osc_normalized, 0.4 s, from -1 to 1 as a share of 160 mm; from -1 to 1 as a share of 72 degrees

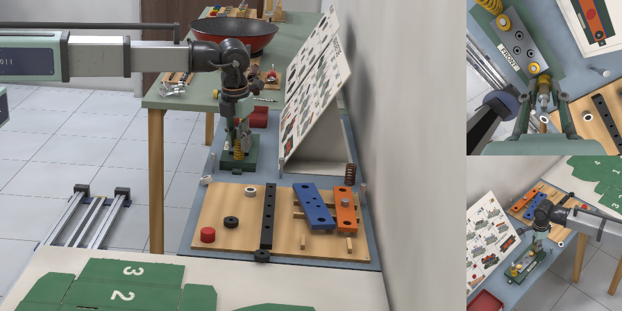R 738 191 871, 9 15 -98, 86 -52 0, 25. Camera 813 -1337 1487, -5 92 -39, 100 7 4

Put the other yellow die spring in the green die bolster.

[0.001, 0.000, -0.006, 0.001, 0.000, 0.007, 0.17]
